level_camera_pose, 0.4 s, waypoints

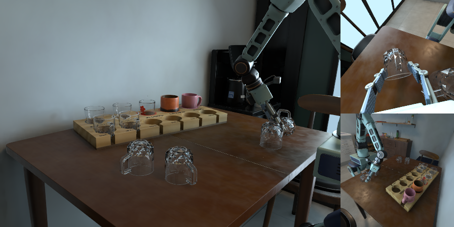R 434 330 1101, 55 83 0, 1 0 -100, 74. Camera 373, 1 26 97, 100 -2 0
R609582525555583500501500400074

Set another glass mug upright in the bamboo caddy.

R607576525511599500500500400063
